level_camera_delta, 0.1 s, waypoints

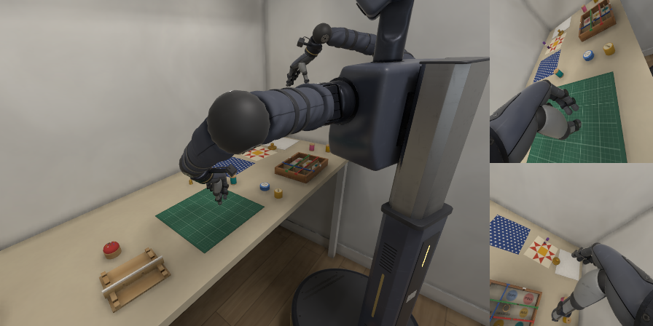R 234 140 1126, 0 100 0, -59 0 80, 96, tips 15 -12 123, 21 106 124, 4 106 125, -13 107 122, -28 104 102. L -110 444 681, 2 100 7, -26 7 -96, 15, tips 15 -32 125, 23 -61 126, 6 -62 126, -10 -41 66, -21 -40 59. Base. Camera 542, -3 42 91, 100 6 0

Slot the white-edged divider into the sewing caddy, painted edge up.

R499500501500501500500t500500500 L478501476499487500499t500499500i501501500m500501500r500500500l499500500 B500500500
